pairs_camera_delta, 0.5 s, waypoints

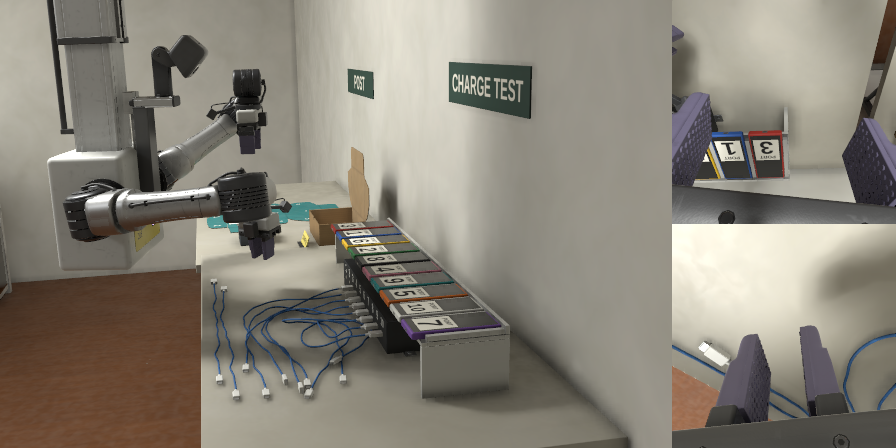R -187 73 1964, 9 94 32, 87 8 -48, 25. L -232 -210 2097, 3 97 23, 5 -23 97, 94. Base. Camera 613, -3 -97 -23

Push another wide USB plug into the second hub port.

R: position x=-130 y=+1 z=+77 rotation rx=-1.2 ry=-34.2 rz=-8.1 | L: position x=+0 y=+0 z=+0
